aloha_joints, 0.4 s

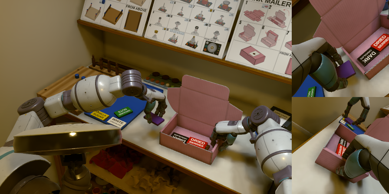R joints 115 46 -75 79 121 -73 -63, 819 -177 868, 0 15 -99, -2 99 15, 0, tips 21 51 153, 24 77 154, 9 56 78. L joints 108 43 -58 112 56 -88 48, 776 122 936, 0 0 -100, -98 19 0, 43, tips 21 -26 153, 30 -89 155, 6 -89 154. Torso joints 283. Base. Camera -223 -468 1852, 69 44 -57, 54 -84 0
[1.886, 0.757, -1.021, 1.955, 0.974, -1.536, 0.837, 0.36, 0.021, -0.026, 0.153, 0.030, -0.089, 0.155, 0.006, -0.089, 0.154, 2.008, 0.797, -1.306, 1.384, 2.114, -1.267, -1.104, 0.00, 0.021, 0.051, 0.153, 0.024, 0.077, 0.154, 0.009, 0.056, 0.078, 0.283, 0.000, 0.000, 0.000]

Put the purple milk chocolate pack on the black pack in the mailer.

[1.951, 0.554, -1.074, 1.847, 0.864, -1.675, 1.024, 0.24, 0.022, -0.035, 0.152, 0.030, -0.083, 0.154, 0.006, -0.086, 0.153, 2.009, 0.797, -1.306, 1.384, 2.114, -1.267, -1.104, 0.00, 0.022, 0.058, 0.151, 0.025, 0.069, 0.152, 0.009, 0.056, 0.078, 0.282, 0.000, 0.000, 0.000]
